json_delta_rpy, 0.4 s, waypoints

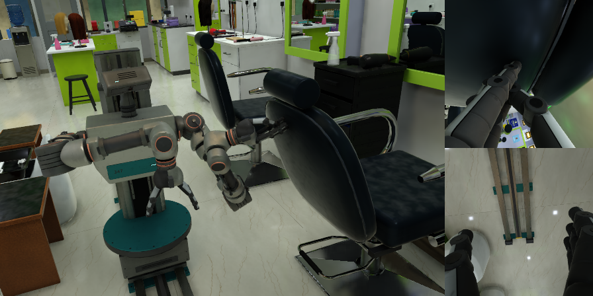R 558 61 654, 0 0 -100, 0 100 0, 126, tips 0 -75 145, 23 74 147, 0 74 147, -23 74 147. L 522 456 868, 38 87 33, -8 -32 94, 0, tips 0 -24 137, 23 -6 155, 0 -31 156, -23 -9 156. Base. Camera 1526 -62 1261, -88 28 -39, 32 94 -6

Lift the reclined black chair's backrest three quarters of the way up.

{"right": {"position": {"x": -0.7, "y": 1.7, "z": 0.4}, "rotation": {"roll": -0.2, "pitch": 0.0, "yaw": 0.0}}, "left": {"position": {"x": -15.3, "y": -18.9, "z": -13.9}, "rotation": {"roll": 1.1, "pitch": -0.3, "yaw": 0.3}, "thumb": {"thumb_x": 0.0, "thumb_y": -6.9, "thumb_z": -6.8}, "index": {"index_x": 0.0, "index_y": -25.4, "index_z": 2.9}, "middle": {"middle_x": 0.0, "middle_y": 21.9, "middle_z": -2.5}, "ring": {"ring_x": 0.0, "ring_y": 0.5, "ring_z": 0.3}}, "base": {"forward": 0.0, "left": 0.0, "turn_left": 0.1}}
